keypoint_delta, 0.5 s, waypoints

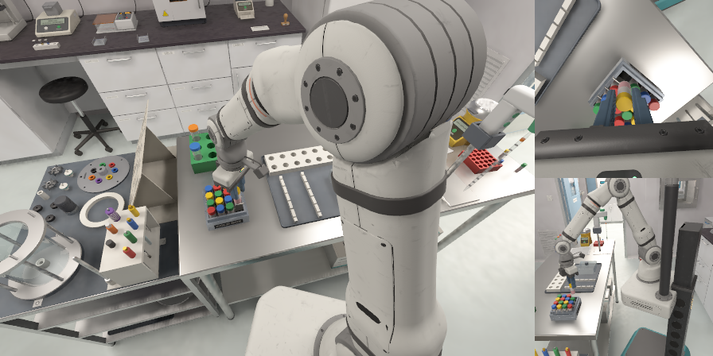R -83 553 400, 0 100 0, -50 0 -86, 21. Base. Head 13 51. Camera 700, 0 78 63, 100 0 0

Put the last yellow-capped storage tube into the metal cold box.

R500530499500500497505501505 B500500500
